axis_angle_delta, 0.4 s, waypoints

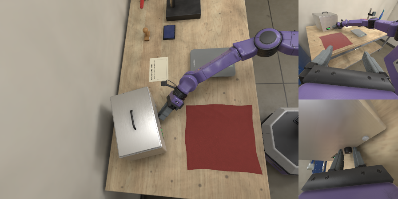R 688 -626 35, 90 1 -43, -34 -62 -71, 31. L 352 -10 251, 17 -93 -32, -98 -16 -8, 94. Camera 776 -348 937, -10 -39 -92, -74 64 -19

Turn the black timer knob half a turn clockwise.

right position: 0.0 0.2 0.0; rotation: -0.87 0.50 0.00 24.2
left position: 0.0 0.0 0.0
